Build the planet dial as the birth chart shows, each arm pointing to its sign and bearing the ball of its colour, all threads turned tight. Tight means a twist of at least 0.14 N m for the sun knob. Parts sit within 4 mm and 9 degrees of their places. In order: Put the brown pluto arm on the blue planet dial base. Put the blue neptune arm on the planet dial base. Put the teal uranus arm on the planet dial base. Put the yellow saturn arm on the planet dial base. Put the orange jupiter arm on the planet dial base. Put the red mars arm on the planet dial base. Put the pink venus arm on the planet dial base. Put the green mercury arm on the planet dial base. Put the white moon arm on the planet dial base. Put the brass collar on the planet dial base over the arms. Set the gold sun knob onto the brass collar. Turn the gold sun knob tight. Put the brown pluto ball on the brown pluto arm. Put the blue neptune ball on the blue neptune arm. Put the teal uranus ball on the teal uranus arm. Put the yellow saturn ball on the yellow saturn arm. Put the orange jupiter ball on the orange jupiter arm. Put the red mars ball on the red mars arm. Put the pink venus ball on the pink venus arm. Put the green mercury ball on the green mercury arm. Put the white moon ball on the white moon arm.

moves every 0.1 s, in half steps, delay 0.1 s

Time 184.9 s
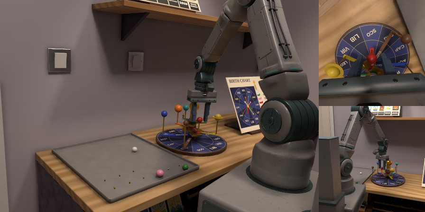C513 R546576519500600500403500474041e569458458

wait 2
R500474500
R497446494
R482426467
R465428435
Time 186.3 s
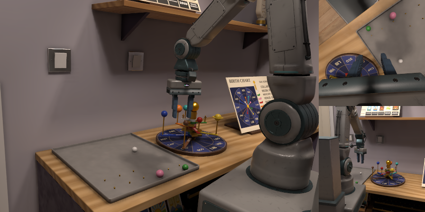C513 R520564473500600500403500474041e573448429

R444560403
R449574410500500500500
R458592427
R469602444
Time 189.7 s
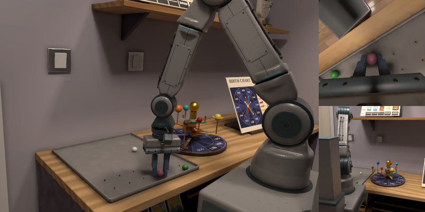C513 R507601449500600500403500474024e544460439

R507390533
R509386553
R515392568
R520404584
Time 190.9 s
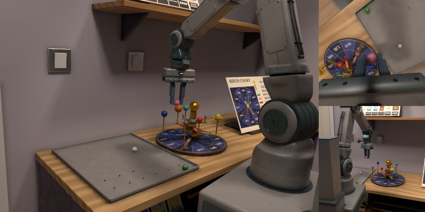C513 R521553502500600500404500474024e569452443

R548488620
R551496619
R553504619
R556516618
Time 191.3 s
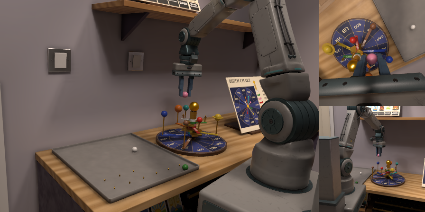C513 R531551527500600500404500474024e568458457

R558528614
R557548604
R554562589e514552578
R538566560
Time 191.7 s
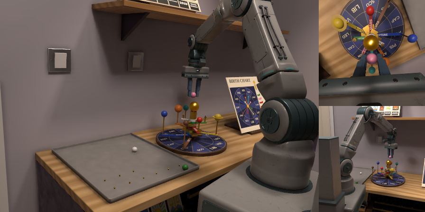C513 R543558550500600499403500474024e569468474

R519558531
R504536509
hold
hold
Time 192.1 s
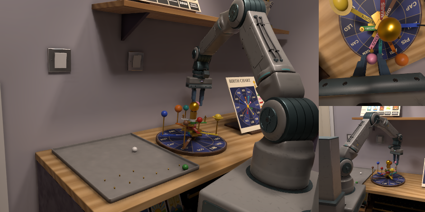C513 R546569556500600500403500474024e569472479

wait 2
R500500500
hold
R503500499
hold
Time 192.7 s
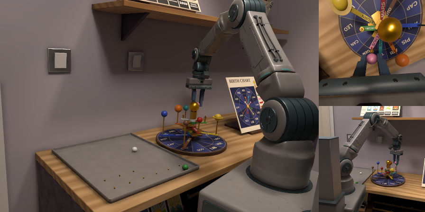C513 R547568556500600500403500474024e569472479

hold
R500500500
hold
R500508500
R500522500
R500530500
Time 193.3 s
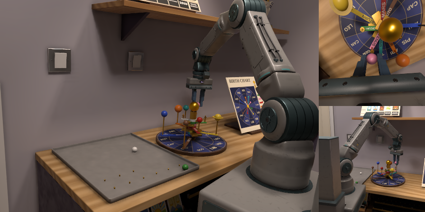C513 R547570556500600500403500474024e569473480

R500526500
R500520500
R500518500
R500514500
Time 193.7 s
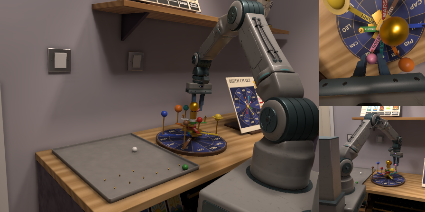C513 R547575556500600500403500474024e569474481

hold
hold
R500500500
hold
R500500500500500500515
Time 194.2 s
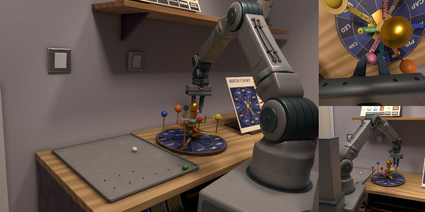C513 R547576556500600500403500474024e569474482

hold
hold
hold
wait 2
R498474499
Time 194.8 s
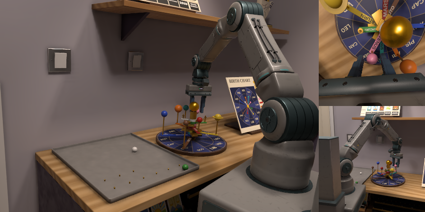C513 R547576556500600500403500474039e569474482

R499444497
R499410490
R496400475500498500500
R487416440500494500500
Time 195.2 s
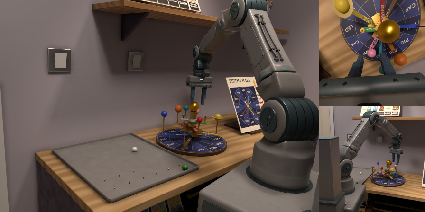C513 R546560554500600500404500473039e570468475

R481444403500490500500
R475470379498486499500
R473486375498482499500
R475500376498480499500
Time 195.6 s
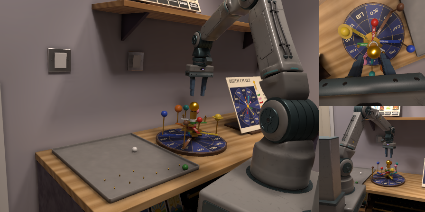C513 R542552532500600500407500464039e572457457

R475508376500478500500
R477514376500478500500
R476522377500480500500
R475532381497480501500
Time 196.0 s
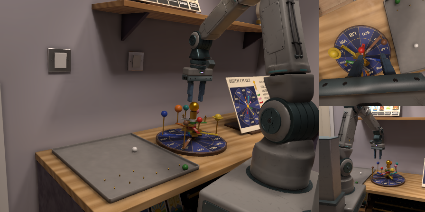C513 R537555506500600501413501451039e575450440

R475540383497480501500
R478550387498480499500
R478560392500480500500
R479574402500480500500
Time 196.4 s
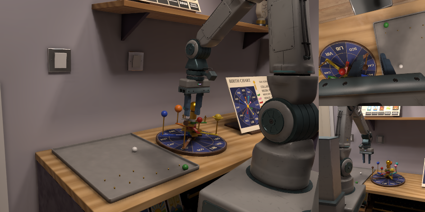C513 R533563485500600500420500440039e576448433

R482586412500480500500
R486598430498484499500
R490604449498488499500
R493592471499494502500
